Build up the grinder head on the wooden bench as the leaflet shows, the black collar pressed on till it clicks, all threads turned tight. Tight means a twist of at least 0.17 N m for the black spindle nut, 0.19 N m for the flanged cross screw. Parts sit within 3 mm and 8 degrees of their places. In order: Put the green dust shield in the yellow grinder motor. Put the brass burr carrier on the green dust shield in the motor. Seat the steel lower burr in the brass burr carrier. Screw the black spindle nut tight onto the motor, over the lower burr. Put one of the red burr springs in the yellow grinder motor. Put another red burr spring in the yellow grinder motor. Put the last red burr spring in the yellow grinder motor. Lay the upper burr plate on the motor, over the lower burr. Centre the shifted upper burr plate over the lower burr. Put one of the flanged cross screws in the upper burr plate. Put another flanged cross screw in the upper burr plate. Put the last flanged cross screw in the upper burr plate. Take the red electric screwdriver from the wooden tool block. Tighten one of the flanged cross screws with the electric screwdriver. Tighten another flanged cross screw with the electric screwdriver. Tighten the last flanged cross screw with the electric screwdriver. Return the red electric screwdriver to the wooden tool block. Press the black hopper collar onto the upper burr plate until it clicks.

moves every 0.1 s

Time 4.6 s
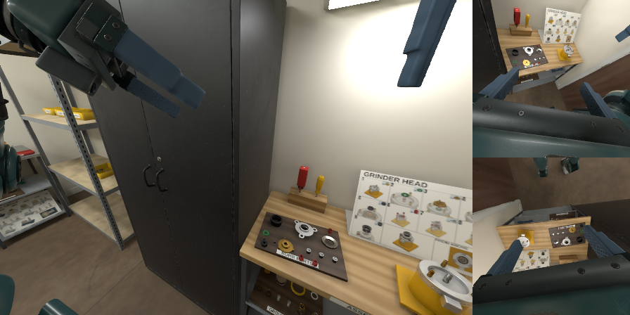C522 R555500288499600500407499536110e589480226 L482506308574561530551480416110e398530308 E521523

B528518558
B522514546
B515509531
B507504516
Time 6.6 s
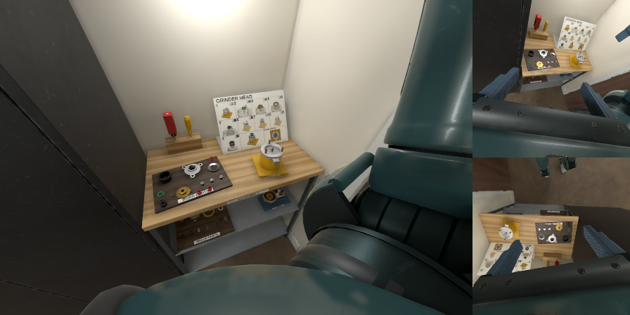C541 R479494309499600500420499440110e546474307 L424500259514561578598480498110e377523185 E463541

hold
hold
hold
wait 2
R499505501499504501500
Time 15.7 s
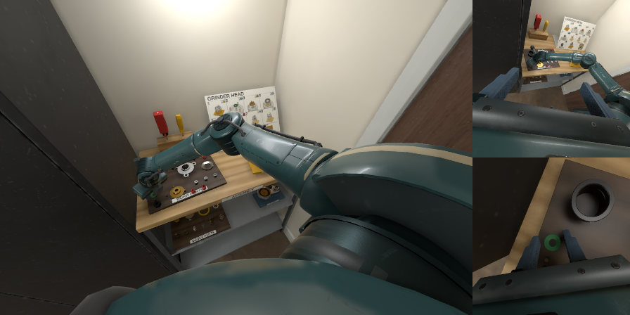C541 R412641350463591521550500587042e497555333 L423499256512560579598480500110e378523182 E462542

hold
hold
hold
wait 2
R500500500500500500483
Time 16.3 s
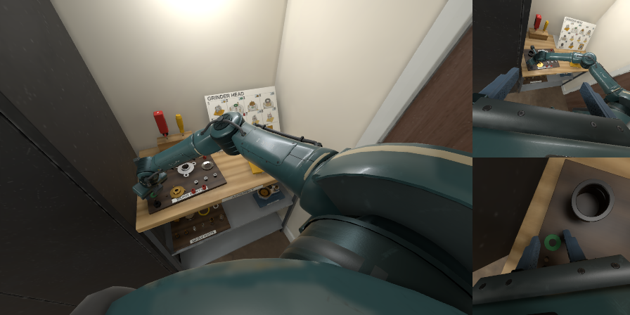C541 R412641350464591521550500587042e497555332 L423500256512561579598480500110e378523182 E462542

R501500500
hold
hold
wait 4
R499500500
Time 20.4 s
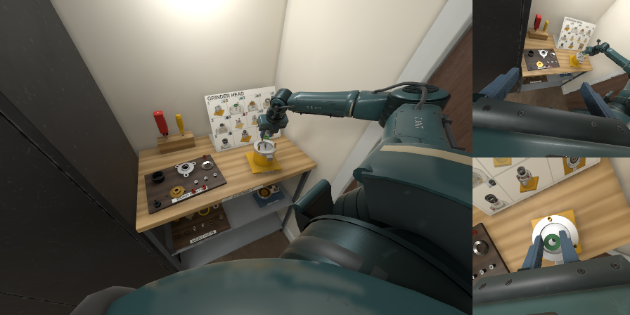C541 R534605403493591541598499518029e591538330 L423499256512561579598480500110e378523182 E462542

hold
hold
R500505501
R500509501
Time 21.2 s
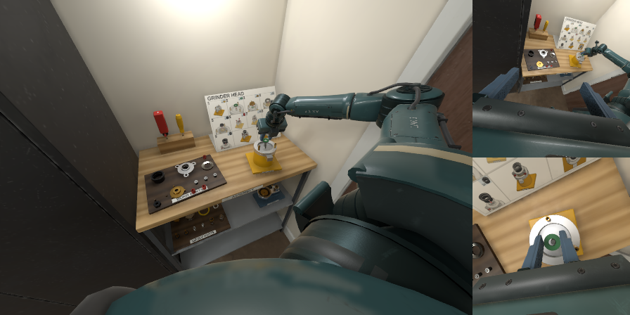C541 R534609403493591541598499518029e590539330 L423499256512561579598480500110e378523182 E462542

R500500500
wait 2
R500502500
R500505500
R500506500
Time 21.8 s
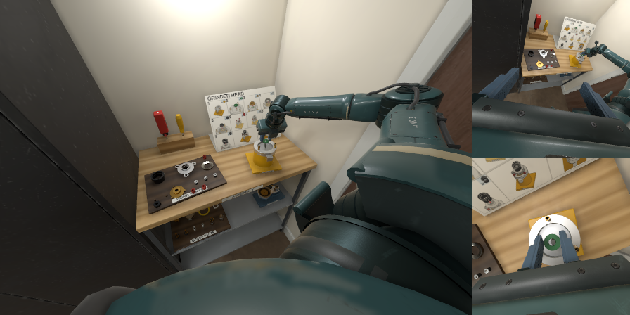C541 R534610403493591541598499518029e590539331 L423499256512561579598480500110e378523182 E462542

R500506500
R500506500
R500506500
R500505500
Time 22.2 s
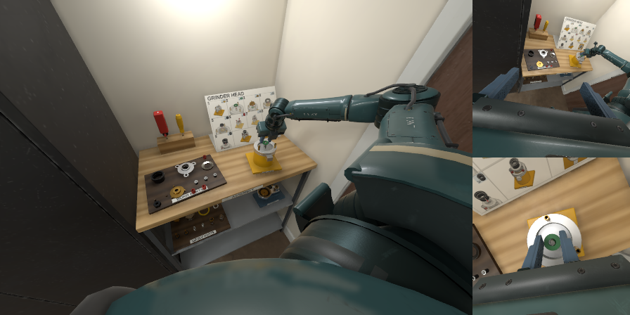C541 R534613403493591541598499518029e589539331 L423499256512561579598480500110e378523182 E462542

R500505500
R500506500
R500506500
R500506500
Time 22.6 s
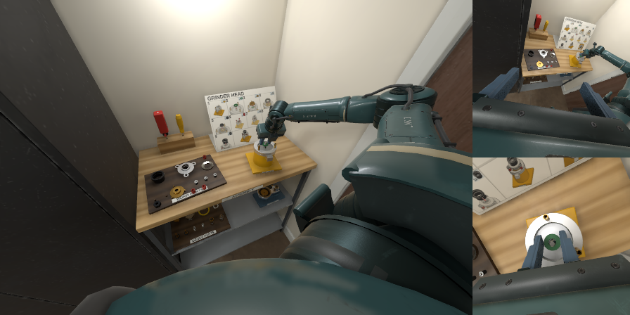C541 R534615403493591541598499518029e589539331 L423499256512561579598480500110e378523182 E462542

R500505500
R499507500
R499507500
R500500500
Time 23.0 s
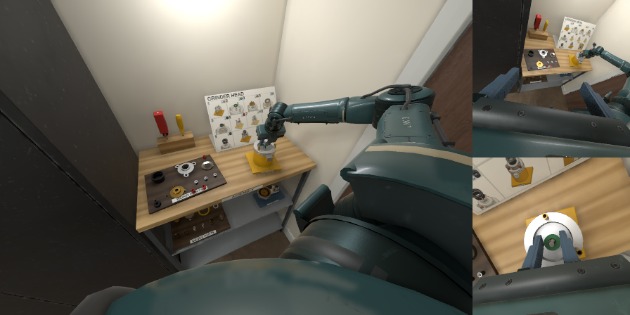C541 R534616403493591542598499518029e588540332 L423499256512560579598480500110e378523182 E462542

hold
hold
hold
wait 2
R499501500
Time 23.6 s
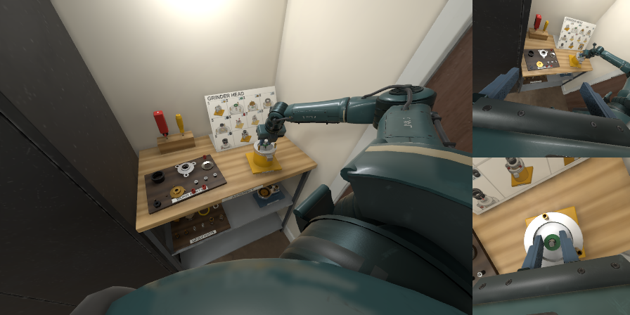C541 R534616403493591541598499518029e589540331 L423499256512561579598480500110e378523182 E462542

R499503500
R499505500
R499507500
R500501501
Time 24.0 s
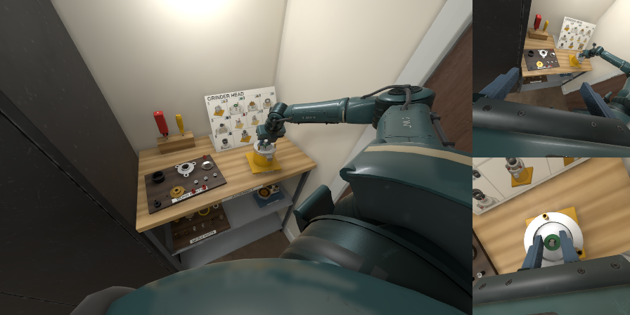C541 R534616403493591542598499518030e588540332 L423499256512560579598480500110e378523182 E462542

hold
R499500500
hold
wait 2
R499496500
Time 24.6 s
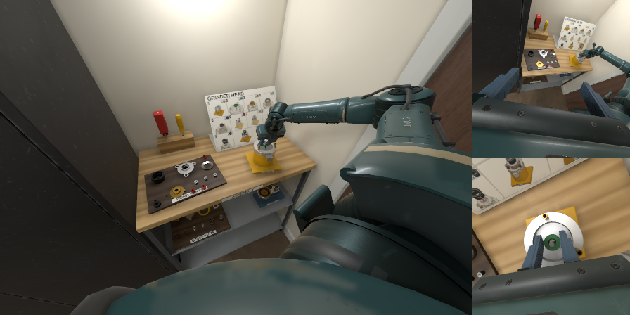C541 R534616403493591541598499518029e589540332 L423499256512561579598480500110e378523182 E462542

R499491500
R499488500
R500488500
R500490500
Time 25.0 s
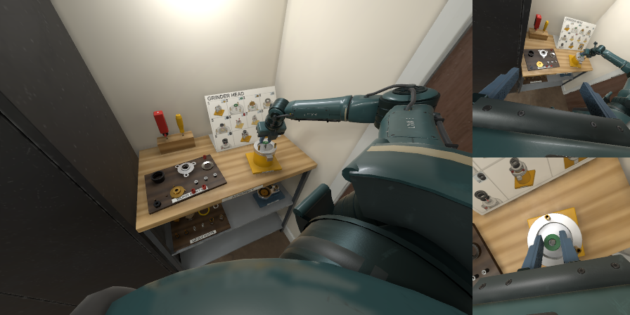C541 R534612403493591541598499518029e590539331 L423499256512560579598480500110e378523182 E462542

R501492500
R501495500
hold
hold
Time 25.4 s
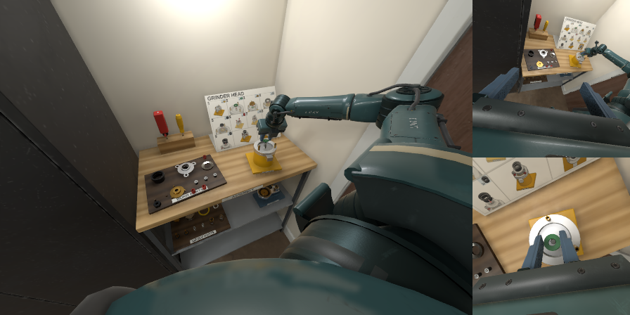C541 R534609403493591541598499518029e590539330 L423499256512561579598480500110e378523182 E462542

hold
R500501500
R501503501
R501506501
R501507500
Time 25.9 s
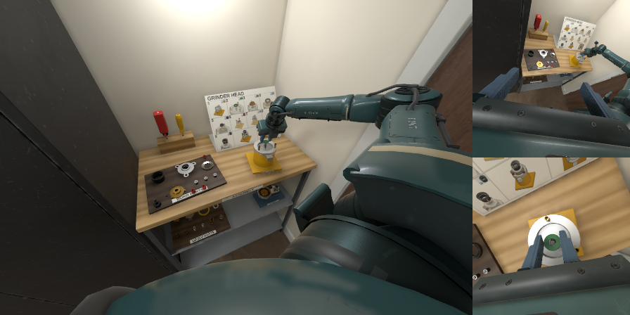C541 R534611403493591541598499518029e590539331 L423499256512561579598480500110e378523182 E462542

R500506500
R500505500
R500506500
R500507500
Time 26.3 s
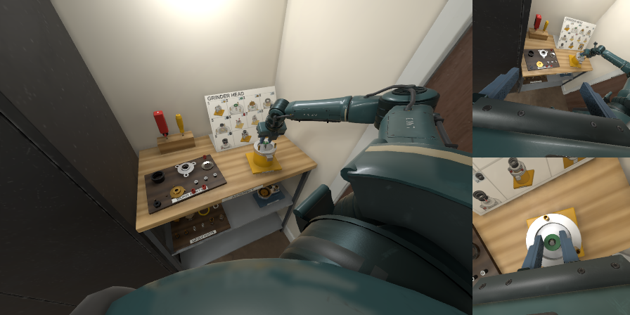C541 R534613403493591541598499518029e589540331 L423499256512561579598480500110e378523182 E462542

R500506500
R500506500
R500506500
R500506500
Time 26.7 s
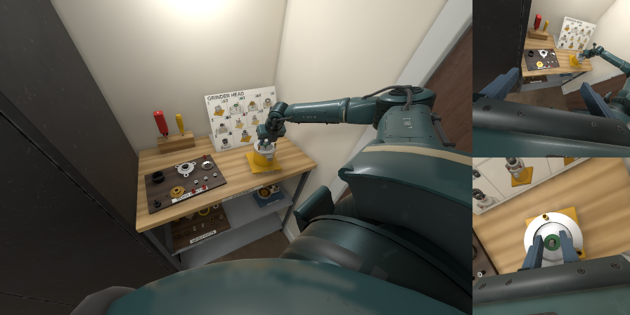C541 R534616403493591541598499518029e589540331 L423499256512560579598480500110e378523182 E462542

R500506500
R500508501
R500500500
hold
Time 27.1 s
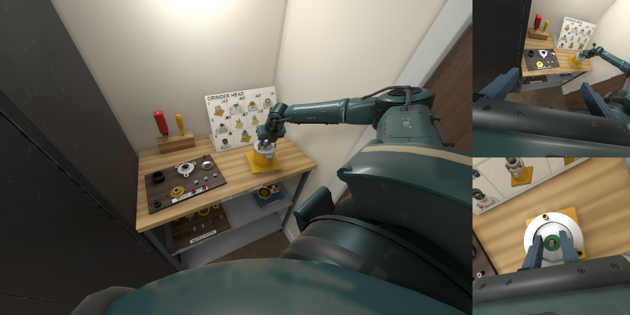C541 R534616403493591541598499518029e589540331 L423500256512561579598480500110e378523182 E462542

R500499500
hold
hold
hold
R500501500
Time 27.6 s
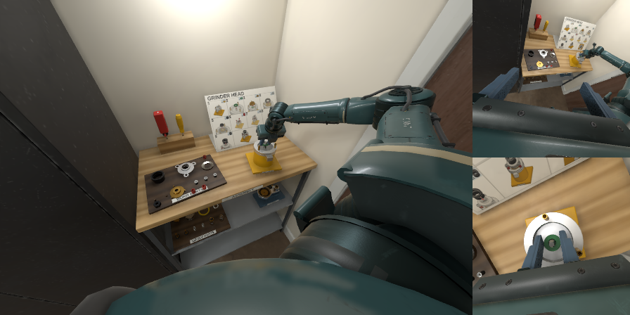C541 R534616403493591541598499518029e589540331 L423499256512561579598480500110e378523182 E462542

R500502500
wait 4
R501501500
hold
R501503500
R501505500
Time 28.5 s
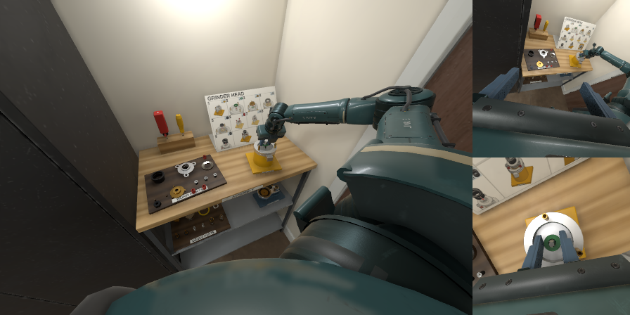C541 R534616403493591542598500518029e589540332 L423499256512560579598480500110e378523182 E462542

R501507500
R500501500
hold
hold
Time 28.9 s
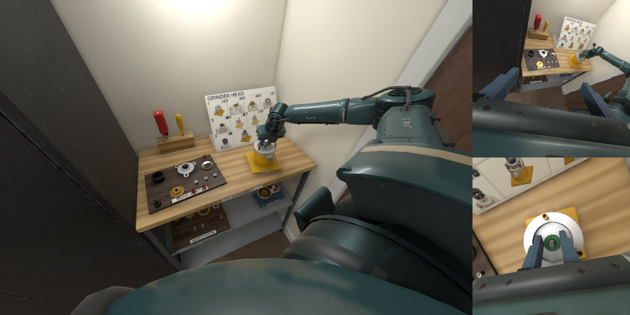C541 R534616403493591541598499518029e589540331 L423500256512561579598480500110e378523182 E462542

hold
hold
hold
R500499500504500501500
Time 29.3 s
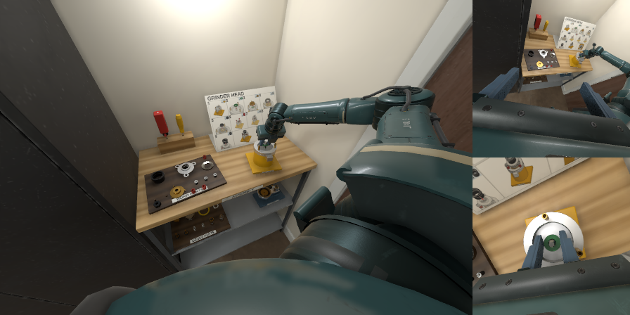C541 R534616403493591542598499518029e589540332 L423499256512561579598480500110e378523182 E462542

R500499500508500502500
R500499500510500502500
R500499500510500502500
R501499500511500502500
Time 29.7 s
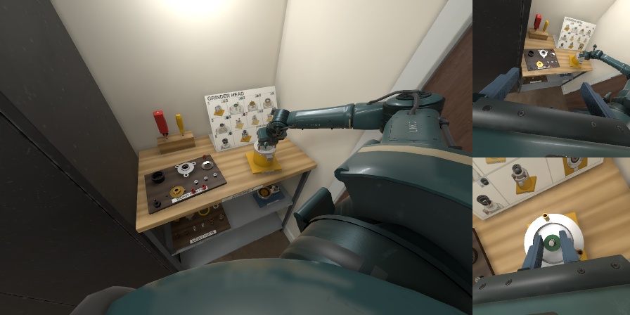C541 R534616403491584554598500518029e592541329 L423499256512561579598480500110e378523182 E462542

R501500500510500502500
R500500500506500501500
hold
hold
hold
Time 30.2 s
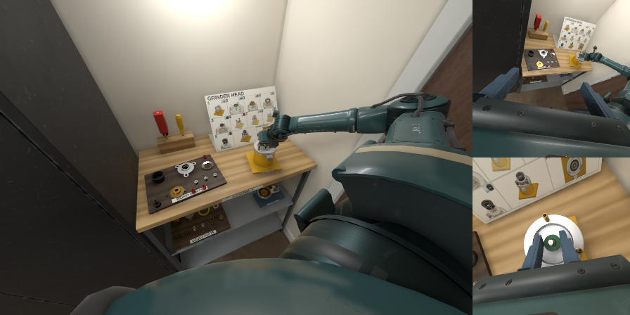C541 R534616403490579560598499518029e594542327 L423499256512561579598480500110e378523182 E462542

R500502500
R500504500
R500505500
R500505501
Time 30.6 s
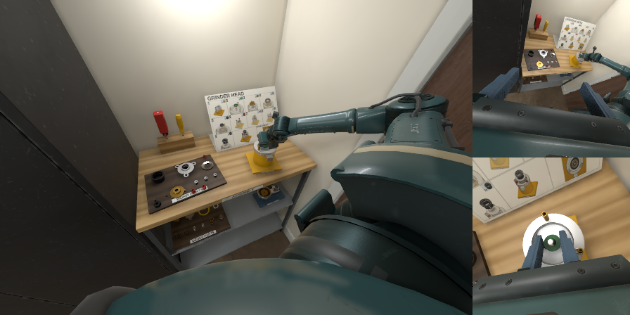C541 R534617403489579560598500518029e594542327 L423499256512561579598480500110e378523182 E462542

R500505500
R501505500
R501505500
R500505500
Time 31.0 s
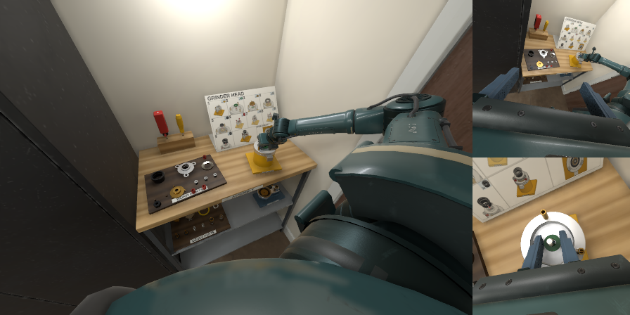C541 R534619403489579560598500518029e593542328 L423499256512560579598480500110e378523182 E462542

hold
R500500500500500500500
hold
hold
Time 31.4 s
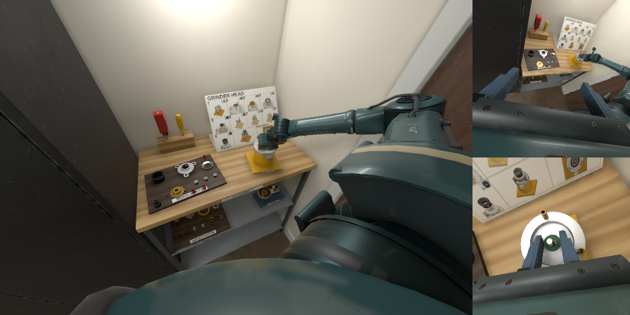C541 R534619403489579560598500518029e593542328 L423499257512561579598480500110e378523182 E462542

hold
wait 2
R500500501500500500510
R500500501500500500505
hold
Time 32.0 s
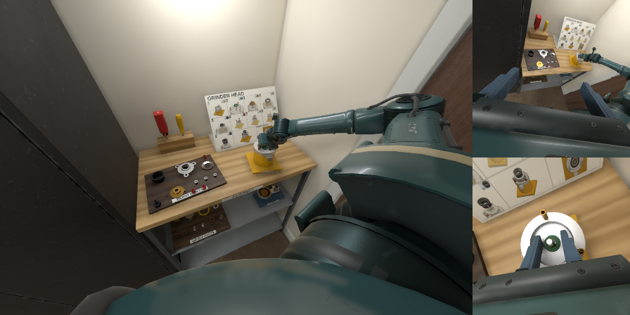C541 R534619403489579560598500518034e593542328 L423499256512560579598480500110e378523182 E462542

hold
hold
R500492499
R500482499
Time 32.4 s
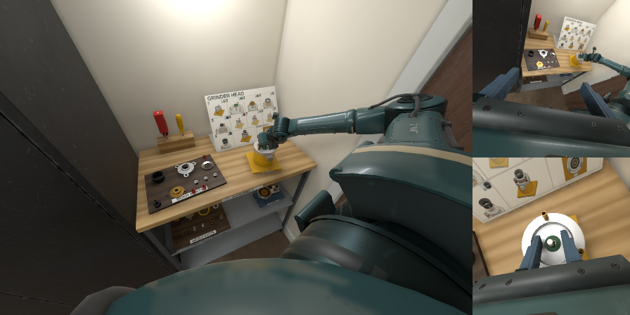C541 R534617403489579560598500518034e593542328 L423499256512561579598480500110e378523182 E462542

R499472500
R496467499500499500509
R482474492501497500500
R465487482502495500500
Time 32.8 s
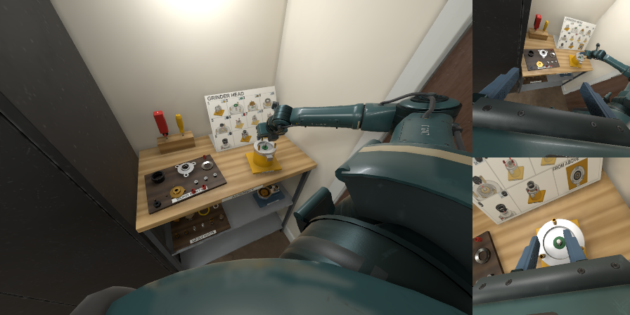C541 R529606401487578561598500521043e596542325 L423499257512561579598480500110e378523182 E462542

R452497476502495500500
R449502475502495501500
R449503475502495501500e474496519
R450505474501495501500e470495521
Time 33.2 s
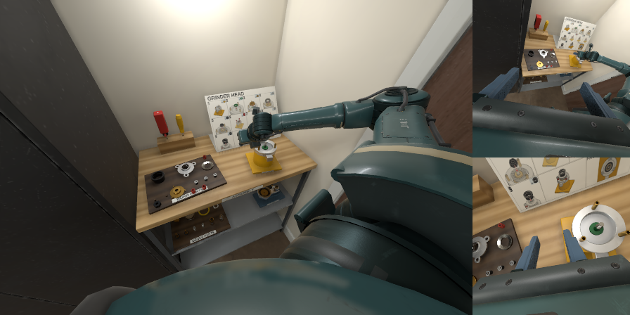C541 R509606390482577562596500528043e587541332 L423500256512561579598480500110e378523182 E462542

R450505474501495501500e467496521
R451507475501496500500e464499521
R451507475502496500500e459500520
R450508475502496501500e456503519
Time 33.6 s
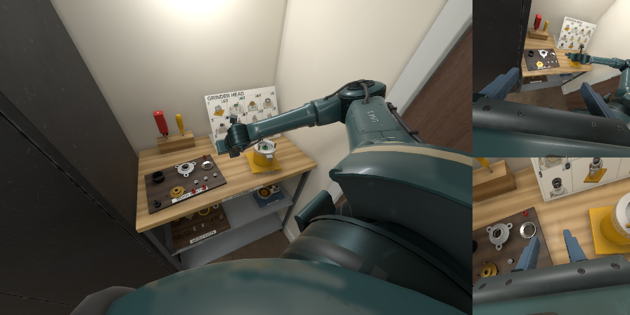C541 R488609380478575562594500533043e572540341 L423499256512561579598480500110e378523182 E462542

R450509474501495501500e455504515
R451509475501495501500e453505513
R451511475501496500500e451506510
R451512475501496500500
